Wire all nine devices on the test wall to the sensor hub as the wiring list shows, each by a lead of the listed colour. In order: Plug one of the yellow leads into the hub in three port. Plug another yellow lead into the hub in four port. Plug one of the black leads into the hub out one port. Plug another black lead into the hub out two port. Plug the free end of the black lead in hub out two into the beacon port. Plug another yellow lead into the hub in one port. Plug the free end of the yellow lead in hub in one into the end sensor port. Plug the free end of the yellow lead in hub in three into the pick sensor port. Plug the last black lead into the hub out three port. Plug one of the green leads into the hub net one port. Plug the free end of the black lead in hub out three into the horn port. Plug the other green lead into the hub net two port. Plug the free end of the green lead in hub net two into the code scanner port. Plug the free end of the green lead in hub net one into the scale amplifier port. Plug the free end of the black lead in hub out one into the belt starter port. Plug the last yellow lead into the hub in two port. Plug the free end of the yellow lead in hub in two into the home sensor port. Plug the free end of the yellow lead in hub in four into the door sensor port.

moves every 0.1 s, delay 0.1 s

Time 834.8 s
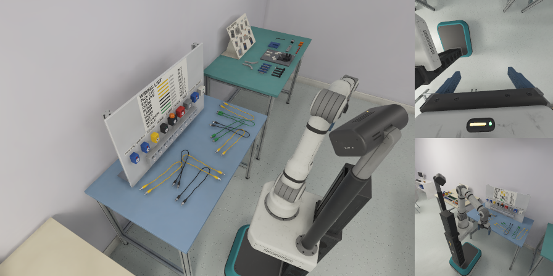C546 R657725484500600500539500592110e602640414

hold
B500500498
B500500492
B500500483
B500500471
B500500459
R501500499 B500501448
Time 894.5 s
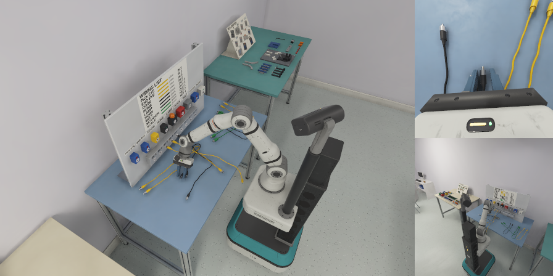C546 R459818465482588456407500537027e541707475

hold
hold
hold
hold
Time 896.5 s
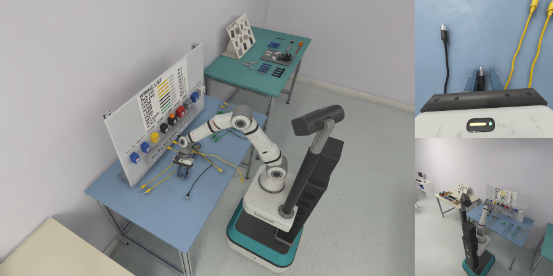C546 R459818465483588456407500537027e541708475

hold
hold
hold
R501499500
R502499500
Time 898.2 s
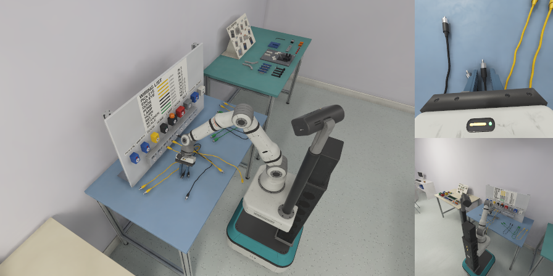C546 R462818468483588456407500537027e543707477

hold
hold
R500500500500500500473
hold
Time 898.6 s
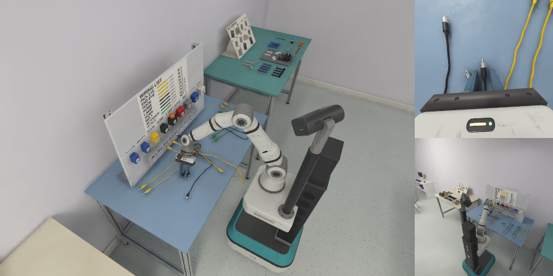C546 R462818468483588456407500537027e543707477

hold
hold
hold
hold
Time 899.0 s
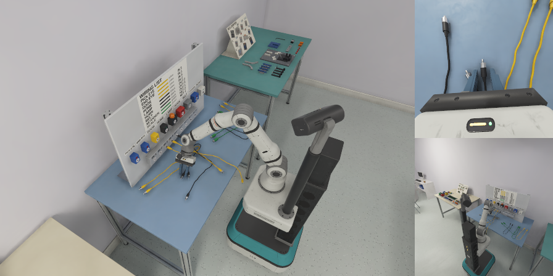C546 R462818468483588456407500537027e542707477

hold
hold
hold
hold
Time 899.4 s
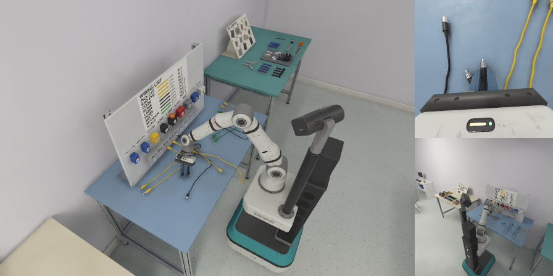C546 R462818468483588456407500537013e542707477

R500494500
R500484501
R500470504501503500500
R500456509502508499500
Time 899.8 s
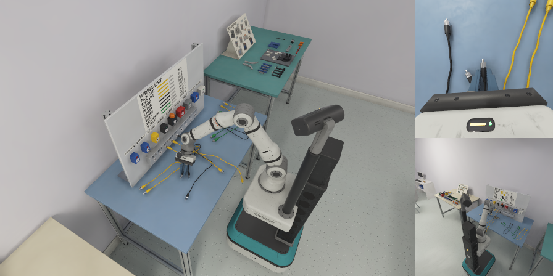C546 R462815469482588456407500537013e544706477

R499447516503513498500
R499444523505517497500
R499444529505521496500
R499445533505524496500
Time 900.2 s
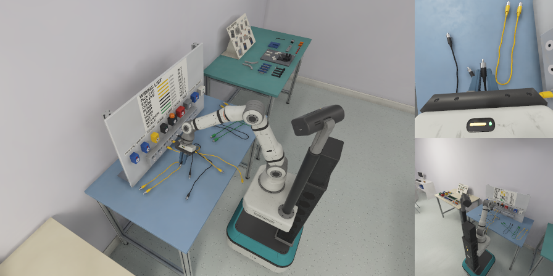C546 R462794476477591465416500554013e555700475

R499446535504525496500
R498446536504527496500
R498446535502529497500
R499444533501530498500
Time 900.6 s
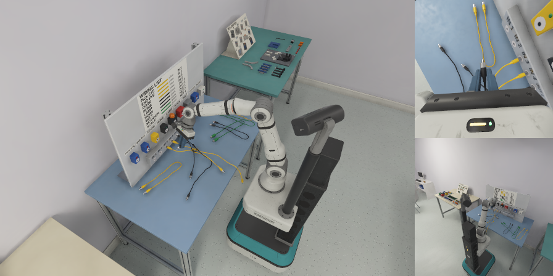C546 R461772490472594479440500580013e564696474

R499443530500530499500
R499441527500529500500
R499441523500529500500
R500439519501529500500
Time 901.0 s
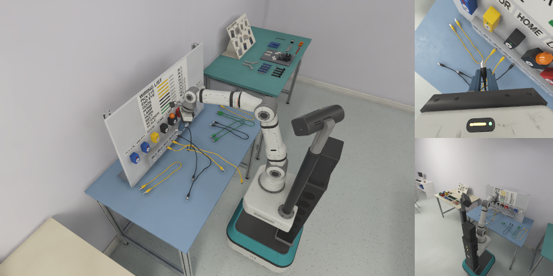C546 R461749501467594492477501597013e568694475

R500438515501528500500
R500439512500526501500
R499443510500522503500
R498448509501519505500
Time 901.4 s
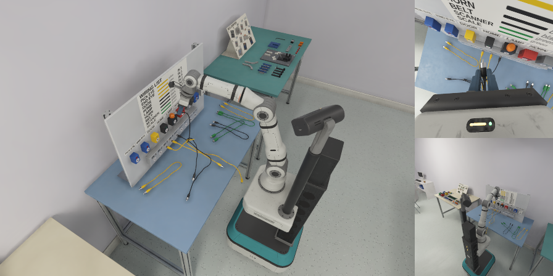C546 R461725507465594505515500599013e567695475

R498451507502515508500
R498455507503513511500
R498458507505510513500
R498459506505507513500
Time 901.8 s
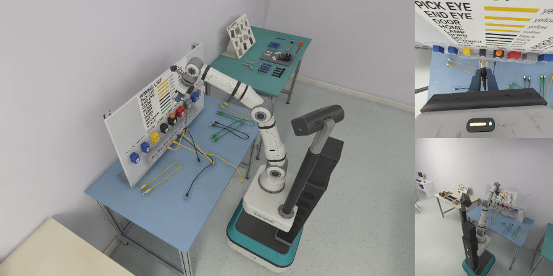C546 R460706511456589516535501594013e564695475

R498461506505504512500
R498463506505501511500
R499467505504500509500
R499473503503500507500
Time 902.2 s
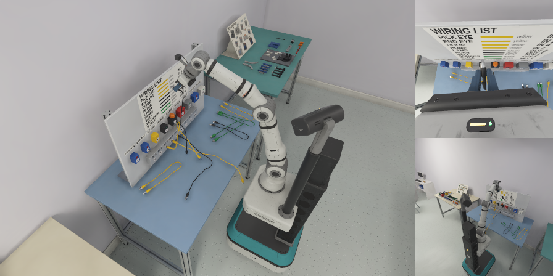C546 R459691513444579524539500592013e566695474

R499482502
R500490501
hold
R501499500500500500500
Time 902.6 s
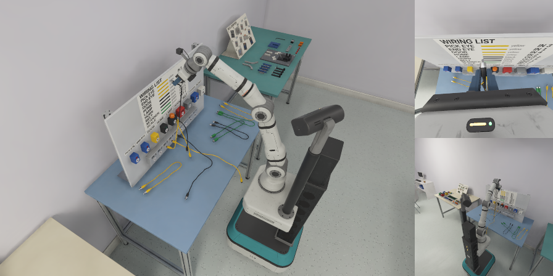C546 R458684514440576525539500592013e565695475

hold
hold
hold
hold
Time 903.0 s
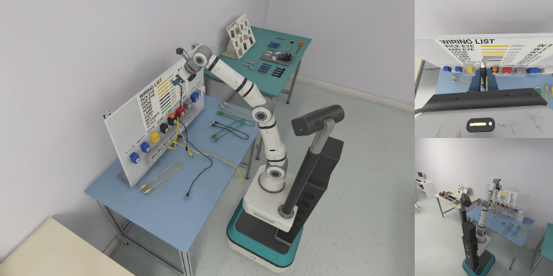C546 R458684514440576526540500592013e565695475

hold
hold
hold
hold
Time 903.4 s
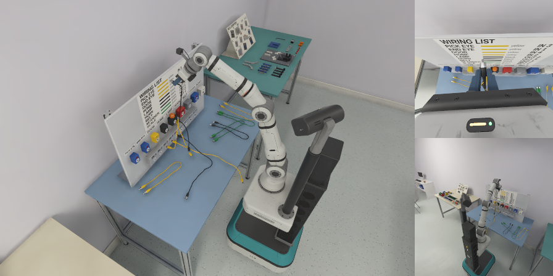C546 R458684514440576525540500592013e565695475

hold
hold
hold
hold
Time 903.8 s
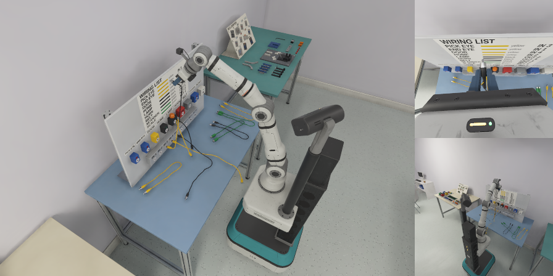C546 R458684514440576525540500592013e565695475

hold
hold
hold
hold
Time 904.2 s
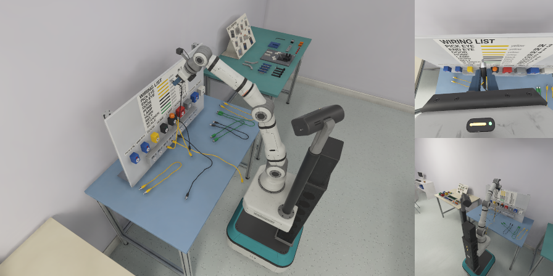C546 R458684514440576525539500592013e565695475

hold
hold
hold
hold
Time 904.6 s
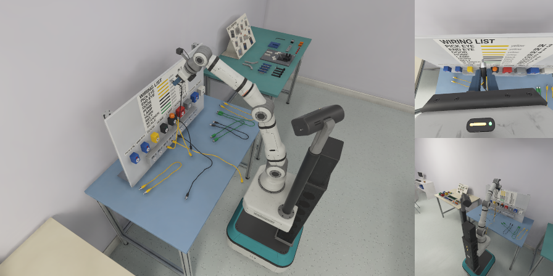C546 R458684514440576525539500592013e565695475

hold
hold
hold
hold
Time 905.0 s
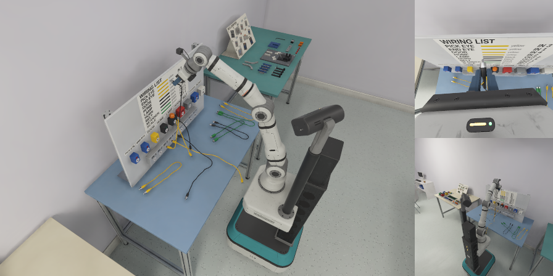C546 R458684514440576525540500592013e565695475

hold
hold
hold
hold
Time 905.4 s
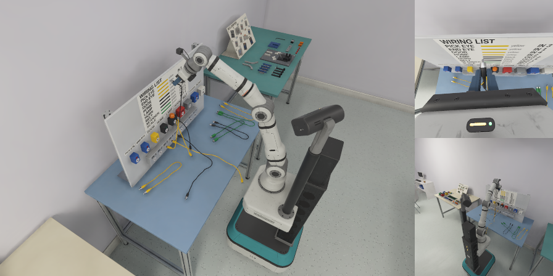C546 R458684514440576525539500592013e565695475

hold
hold
hold
hold
hold
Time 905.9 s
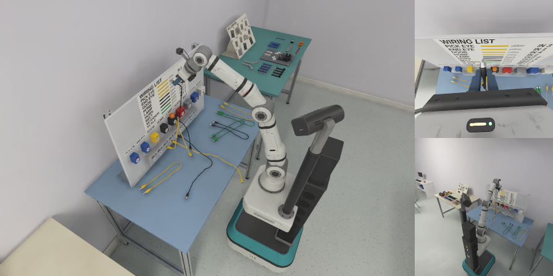C546 R458684514440576525539500592013e565695475

hold
hold
hold
hold
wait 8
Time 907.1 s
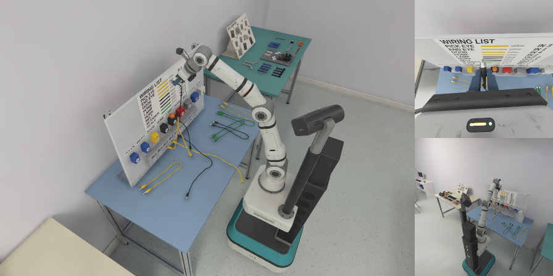C546 R458684514440576525539500592013e565695475

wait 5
R505499490500499500500
R508499480500498500500
R513498470500497500500
R513499468499497498500
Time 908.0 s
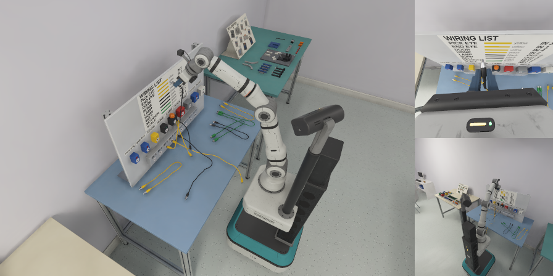C546 R461684507439576524537500593013e570693472

R513499467499496497500
R513499466498495496500
R514499466498495495500
R514498466498495493500
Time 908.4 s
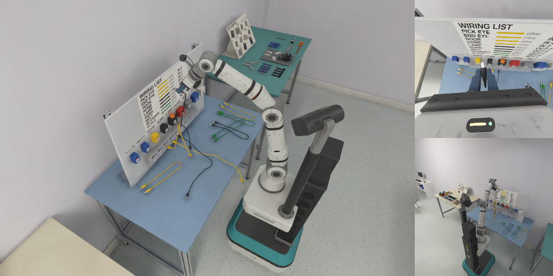C546 R465684495441578520533500595013e574692469

R512498465498494493500
R510497464498494494500
R510496464498494495500
R508495465499494497500
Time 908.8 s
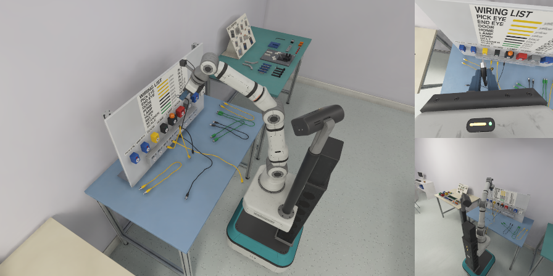C546 R470683480447584514525500597013e575692466

R506495465499494498500
R506494465499494499500
R504493465500494500500
R502494465500494501500
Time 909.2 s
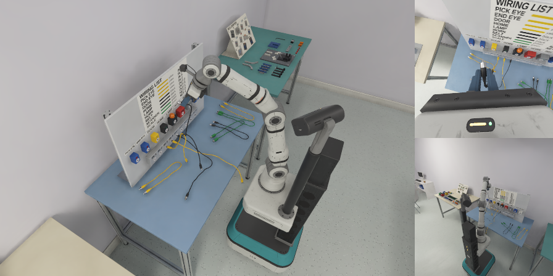C546 R472682467447585509518500598013e575692464

R501493465500494501500
R500492465500494502500
R498491465500495503500
R499490465500495504500
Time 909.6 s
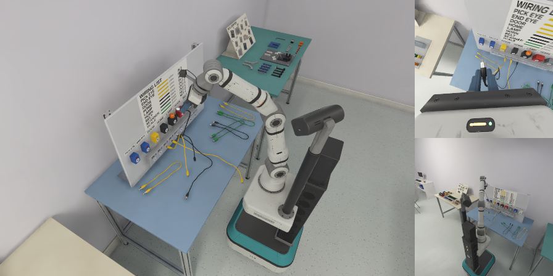C546 R472679452444583505509500600013e573692460

R499490466500496504500
R498491466500496504500
R498491465500497504500
R498490466499498504500
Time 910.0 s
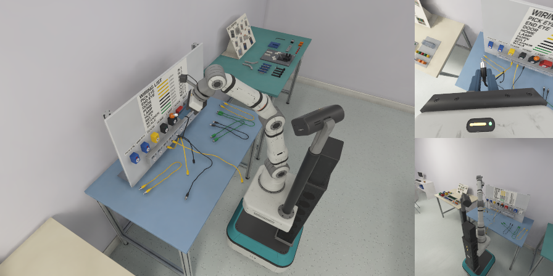C546 R471676440440580503504499600013e572693457

R499490469499499504500
R499493475
R499496485500500502500
R500498494
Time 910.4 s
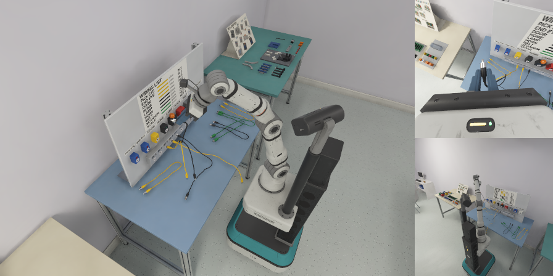C546 R470672428436577502503500600013e568694452

hold
hold
hold
hold
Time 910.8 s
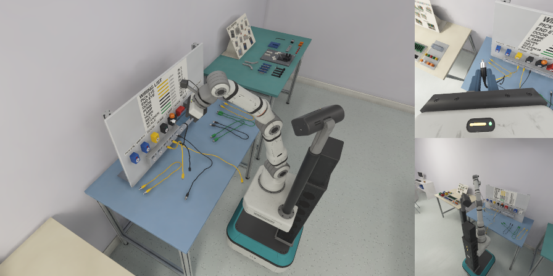C546 R470672428436577502503500600013e568695451

hold
hold
hold
hold
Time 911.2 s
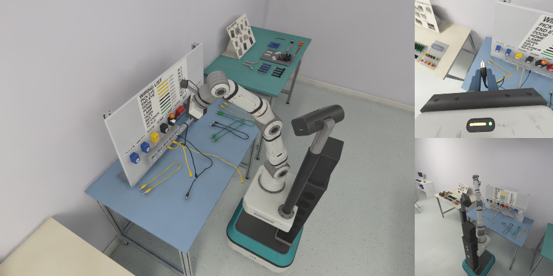C546 R470672428436577502503500600013e568695451

hold
hold
hold
hold
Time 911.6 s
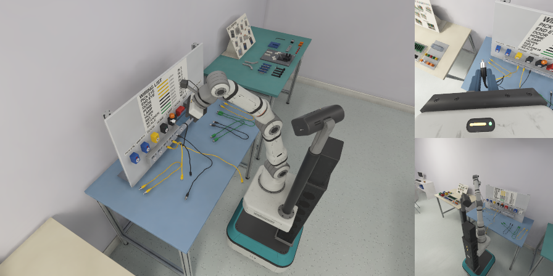C546 R470672428436577502503500600013e568695451

hold
hold
hold
hold
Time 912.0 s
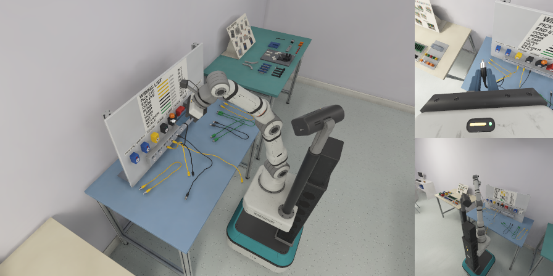C546 R470672428436577502503500600013e568695451

hold
hold
hold
hold
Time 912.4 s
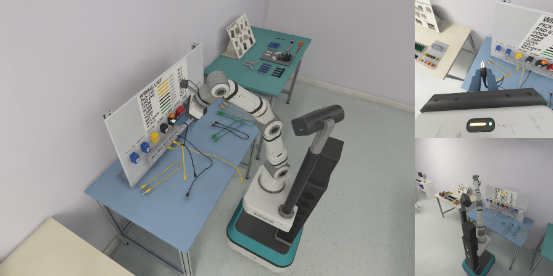C546 R470672428436577502503500600013e568695451

hold
hold
hold
hold
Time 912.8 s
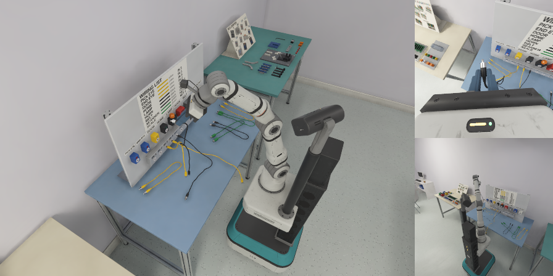C546 R470672428436577502503500600013e568695451

hold
hold
hold
hold
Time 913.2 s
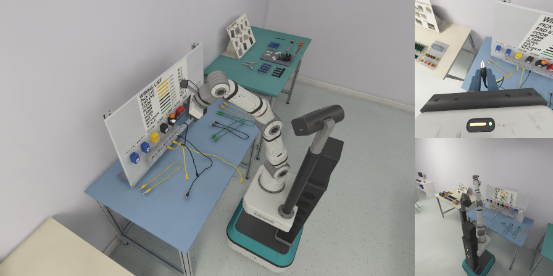C546 R470672428436577502503500600013e568695451

hold
hold
hold
hold
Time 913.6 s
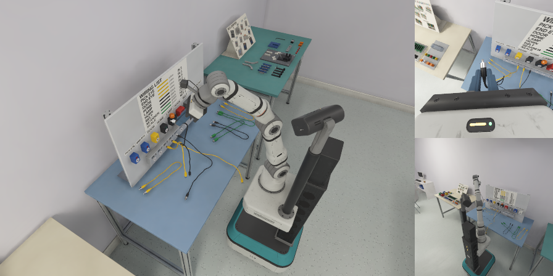C546 R470672428436577502503500600013e568695451

hold
R500498500
R500493500e499494499
R500487500e500486500
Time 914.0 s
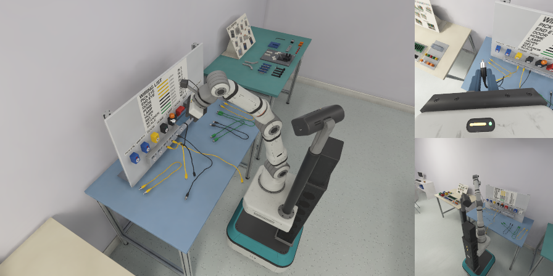C546 R470671428436577502503500600013e567694451

R501479500e499480499
R501474500e492482496
R500473499e490482495
R500476499e494480497
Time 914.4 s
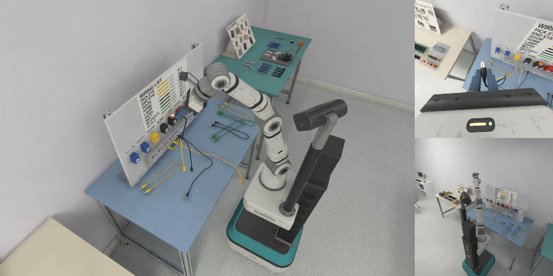C546 R470662428436577502503500600013e565687450

R501477500e498479499
R502477500e499479499
R501479500e501478500
R500479500e501478500
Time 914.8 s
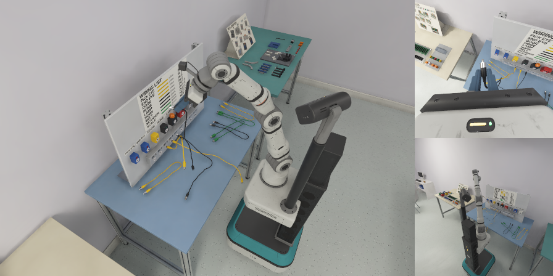C546 R470653428436577502503500600013e564679450

R500479500e501477500
R500478500e499478499
R500478499e499479499
R501478500e499478499
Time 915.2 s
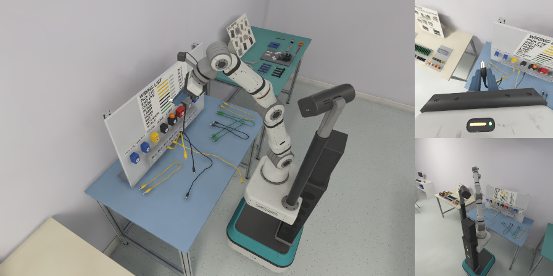C546 R470645428436577502503500600013e565670450

R501478500e500478500
R501481500e506476502
R501487500e511476504
Re509486504
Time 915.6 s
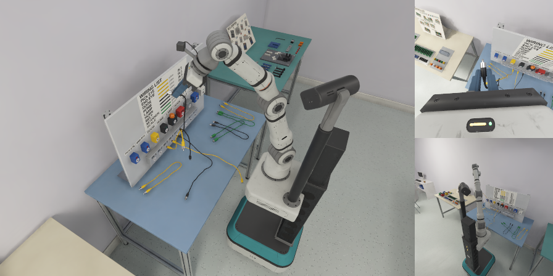C546 R470638427436577502503500600013e565663450

hold
hold
hold
R500499500
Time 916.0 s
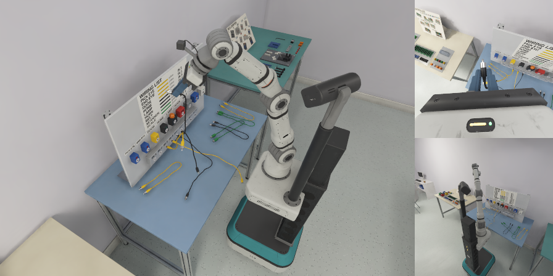C546 R470637428436577502503500600013e568660451

hold
hold
hold
hold
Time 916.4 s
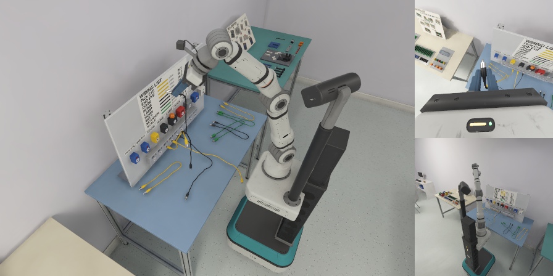C546 R470637428436577502503500600013e567660451

hold
hold
hold
hold
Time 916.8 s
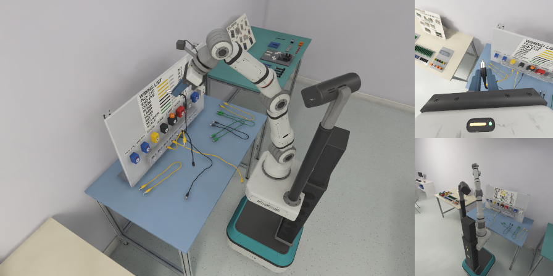C546 R470637428436577502503500600013e567660451

hold
hold
hold
R501499500e501498500
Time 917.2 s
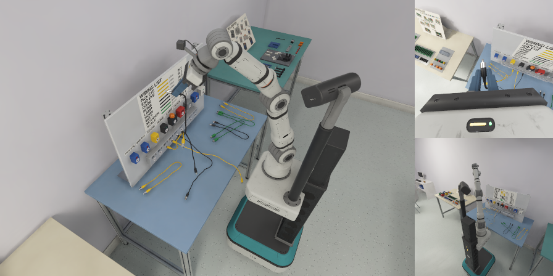C546 R470637428436577502503500600013e567660451

R501498500e501498500
Re500498500
R500498500
R500498500e499498500
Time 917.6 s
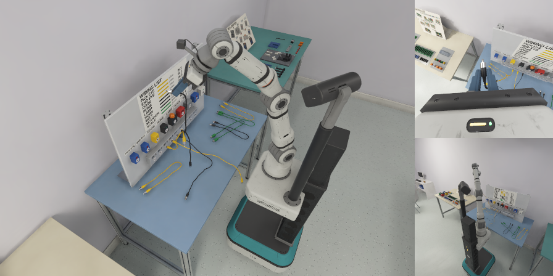C546 R470637428436577502503500600013e568659451

R500497500e500497500
Re501496500
R501497500
R500497500e499497500
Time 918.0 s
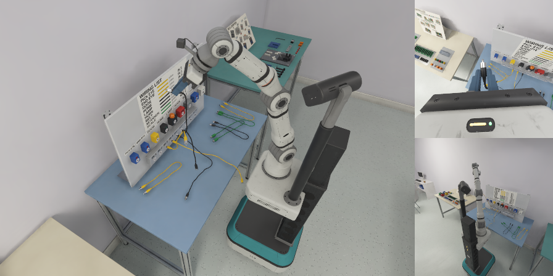C546 R470636428436577502503500600013e568658451

R500497500e500496500
R500497500e501496500
R501496500e500497500
R500496500e499497499
